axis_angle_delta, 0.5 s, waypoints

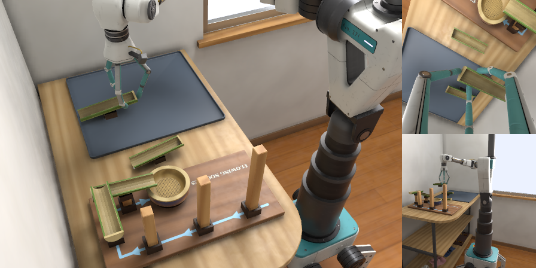R 571 -299 979, 0 0 -100, 100 -1 0, 46, tips 0 -29 199, 25 14 199, -26 15 199. Base. Camera 731 590 1726, -28 -64 -71, -92 40 0

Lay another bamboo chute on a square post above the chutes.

position: 0.5 21.3 4.1; rotation: 0.84 0.54 -0.01 0.6; gripper: 3.0; thumb: 0.0 0.1 -0.1; index: -0.9 -0.3 -0.2; middle: 0.9 -0.2 -0.2
base: 0.0 0.0 0.0
